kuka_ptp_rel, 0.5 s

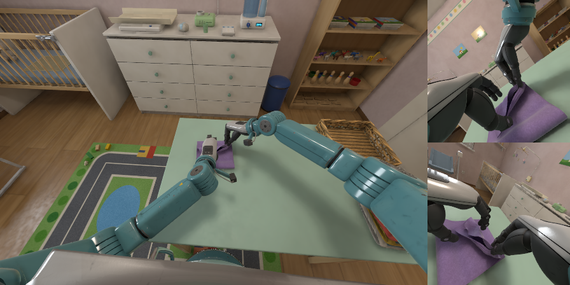R joints 60 20 -70 69 70 -41 1, 561 -17 833, -10 24 -97, 75 66 9, 0, tips 14 42 126, 21 49 125, 2 51 127. L joints 18 7 -46 97 -39 -60 66, 514 39 830, 46 -6 -89, -88 -12 -45, 49, tips 15 -15 124, 21 -79 125, 4 -79 125. Torso joints 326. Base. Camera 136 6 1375, 61 5 -79, 9 -100 0

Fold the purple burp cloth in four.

R: PTP_REL {A1 0.01, A2 0.03, A3 0.00, A4 0.06, A5 -0.02, A6 -0.02, A7 0.04}
L: PTP_REL {A1 2.02, A2 -1.22, A3 0.19, A4 -5.33, A5 -0.83, A6 2.60, A7 2.33}
L: GRIP(49.5)
